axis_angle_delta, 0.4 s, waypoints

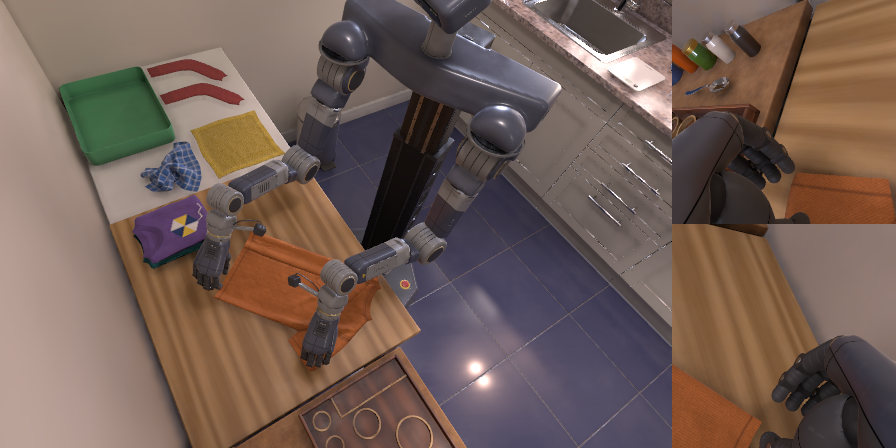R 599 -168 907, -1 0 -100, 94 35 -1, 26, tips 15 26 124, 21 67 125, 4 68 125, -12 68 122, -27 70 109. L 573 134 868, 0 1 -100, -94 -35 0, 35, tips 15 -22 124, 21 -72 126, 4 -72 125, -13 -72 122, -28 -74 109. Base. Camera 846 295 1945, -48 -27 -84, -62 78 10

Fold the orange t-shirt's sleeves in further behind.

right position: 1.7 0.6 -6.3; rotation: 0.10 -0.97 -0.23 0.3; gripper: 2.6; thumb: 0.0 0.0 0.0; index: 0.0 0.0 0.0; middle: 0.0 -0.1 0.0; ring: 0.0 0.0 0.0; little: 0.0 0.0 0.0
left position: 0.5 0.0 -2.6; rotation: -0.04 -0.92 0.39 0.1; gripper: 3.5; thumb: 0.0 0.0 0.0; index: 0.1 0.0 0.0; middle: 0.0 0.1 0.0; ring: 0.0 0.0 0.0; little: 0.0 0.0 0.0
